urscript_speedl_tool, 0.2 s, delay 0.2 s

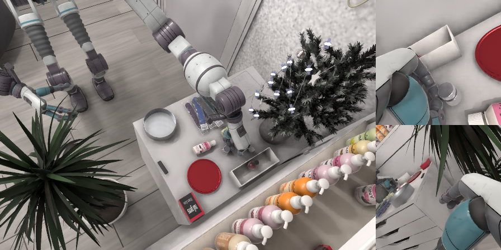R -406 919 486, 87 35 34, 36 0 -93, 119, tips 21 -14 152, 30 130 154, 6 130 155. L 289 925 302, -1 100 0, -66 -1 75, 0, tips 24 -48 133, 28 -66 136, 9 -54 93. Camera 932, 10 91 39, 99 -11 0

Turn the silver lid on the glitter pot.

speedl(in_tool([0.000, 0.000, 0.000, 0.00, 0.00, 0.00]), a=5) # right
rq_move(0) # right
set_thumb([0.000, 0.000, 0.000]) # right
set_index([0.000, 0.000, 0.000]) # right
set_middle([0.000, 0.000, 0.000]) # right
speedl(in_tool([-0.002, 0.000, -0.020, 0.00, 0.00, -0.02]), a=5) # left
rq_move(255) # left
set_thumb([-0.002, 0.029, 0.006]) # left
set_index([-0.006, -0.039, 0.008]) # left
set_middle([0.000, 0.000, -0.005]) # left
